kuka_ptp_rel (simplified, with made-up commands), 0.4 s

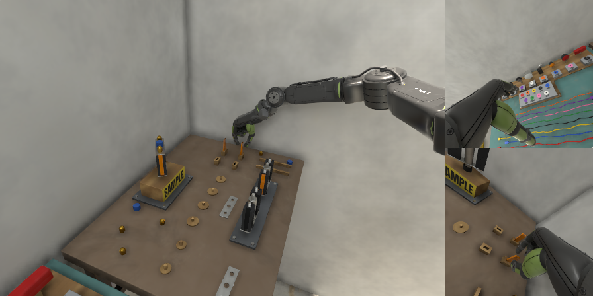R joints 68 85 -89 60 111 -34 -19, 431 -690 69, 1 0 -100, 96 -27 1, 8, tips 15 31 124, 15 63 126, 6 43 74, -10 40 66, -21 39 60. L joints 86 54 -43 97 68 -104 31, 512 319 382, 0 0 -100, -100 0 0, 96, tips 15 12 123, 21 -106 124, 4 -106 125, -13 -107 122, -28 -104 102. Torso joints 435. Base. Camera 401 137 547, 11 -85 -52, -99 -14 3

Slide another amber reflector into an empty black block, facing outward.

R: GRIP(0.0)
R: SET_thumb({thumb_x 0.0, thumb_y 4.8, thumb_z 0.8})
R: SET_index({index_x 1.2, index_y -8.0, index_z -0.4})
